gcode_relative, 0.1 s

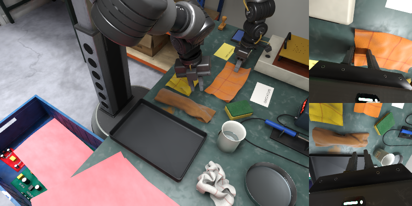R 469 -120 164, 26 12 -96, 88 37 28, 20. L 531 240 14, 0 -8 -100, -1 -100 8, 37. Base. Camera 637 -634 741, -34 51 -79, 83 56 0

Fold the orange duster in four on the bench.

T2 G91 G1 X-0.1 Y-1.1 Z0.0 A-0.2 B0.1 C0.2 S33.6
